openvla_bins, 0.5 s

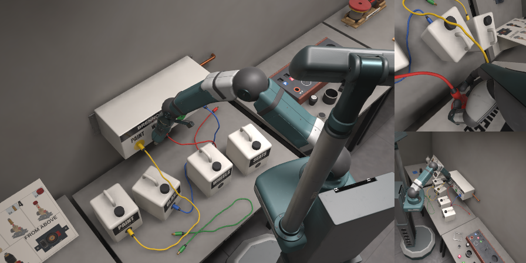R -136 6 1503, 5 -4 100, -63 77 7, 11, tips 17 28 106, 17 66 108, 6 43 74. Base. Camera 1469, 0 -61 -79

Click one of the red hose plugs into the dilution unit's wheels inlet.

134 131 129 128 128 128 16 129 130 128 129 124 128 128 128 128 128 128 128
